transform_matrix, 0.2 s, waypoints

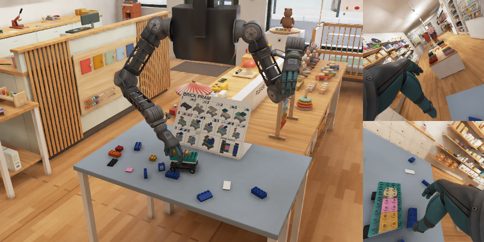R 474 -34 106, -3 1 -100, 51 86 -1, 78, tips 15 0 124, 24 93 126, 6 94 125, -10 40 66. L 449 437 466, 34 -1 -94, -94 0 -34, 96, tips 15 12 123, 21 -106 124, 4 -106 125, -13 -107 122. Base. Camera 1817 449 959, -86 -28 -42, -30 95 -2
right matrix: -0.857 0.514 -0.032 0.474 0.514 0.858 0.011 -0.034 0.033 -0.007 -0.999 0.106; gripper: 0.078; thumb: 0.015 0.000 0.124; index: 0.024 0.093 0.126; middle: 0.006 0.094 0.125; ring: -0.010 0.040 0.066
left matrix: -0.003 -0.939 0.343 0.449 -1.000 0.000 -0.009 0.437 0.008 -0.343 -0.939 0.466; gripper: 0.096; thumb: 0.015 0.012 0.123; index: 0.021 -0.106 0.124; middle: 0.004 -0.106 0.125; ring: -0.013 -0.107 0.122
base: 0.000 0.000 0.000

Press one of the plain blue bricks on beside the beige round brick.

right matrix: -0.930 0.365 -0.033 0.478 0.365 0.931 0.005 -0.036 0.033 -0.007 -0.999 0.081; thumb: 0.015 0.001 0.124; index: 0.023 0.094 0.126
left matrix: -0.003 -0.940 0.342 0.449 -1.000 0.000 -0.009 0.437 0.009 -0.342 -0.939 0.467
